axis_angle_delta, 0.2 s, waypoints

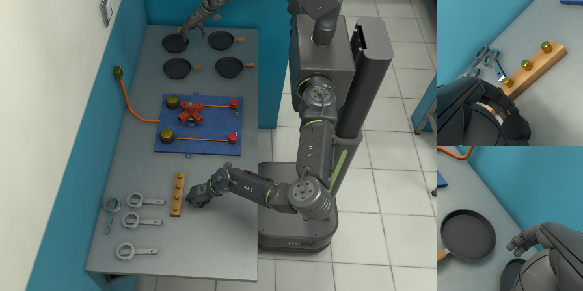R 502 -393 118, 0 0 -100, 97 26 0, 68, tips 13 -1 105, 20 80 105, 5 80 105, -8 34 55, -18 33 50. L 419 362 26, 0 0 -100, -100 0 0, 29, tips 13 -18 104, 20 -59 105, 6 -60 105, -8 -34 52, -18 -33 48. Base. Camera 321 1041 1279, 3 -59 -81, -100 -5 0

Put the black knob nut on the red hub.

right position: 0.0 0.0 0.0; gripper: 6.8; thumb: 0.0 0.0 0.0; index: 0.0 0.0 0.0; middle: 0.0 0.0 0.0; ring: 0.0 0.0 0.0; little: 0.0 0.0 0.0
left position: 1.6 -3.5 2.4; gripper: 1.4; thumb: 0.1 -1.5 -0.3; index: -0.1 0.7 -0.2; middle: 0.0 0.7 -0.2; ring: 0.0 0.0 -0.2; little: 0.1 0.0 -0.2
base: 0.0 0.0 0.0
